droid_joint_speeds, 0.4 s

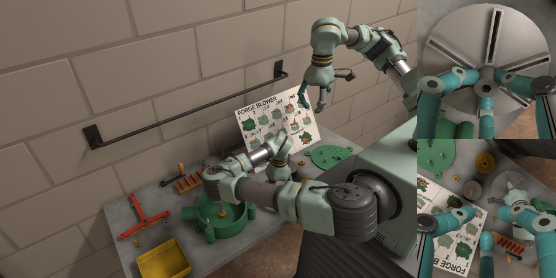R joints 116 23 -75 106 -109 135 131, 376 -67 390, 0 0 -100, 0 100 0, 31, tips 0 -24 147, 20 12 147, -20 12 147. L joints 74 25 -89 117 -142 111 -72, 395 66 42, 0 0 -100, -61 -79 0, 21, tips 0 18 146, 16 -9 146, -16 -9 146. Torso joints 273. Base. Camera -131 637 876, 71 -39 -59, -54 -84 -10

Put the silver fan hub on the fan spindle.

[0.00, 0.00, 0.00, 0.00, 0.00, 0.00, 0.00, 0.77, 0.000, 0.000, 0.000, 0.000, 0.000, 0.000, 0.000, 0.000, 0.000, 0.02, 0.00, 0.01, 0.01, 0.02, 0.01, 0.00, 0.96, 0.000, 0.000, 0.000, 0.000, 0.000, 0.000, 0.000, 0.000, 0.000, 0.000, 0.000, 0.000, 0.000]
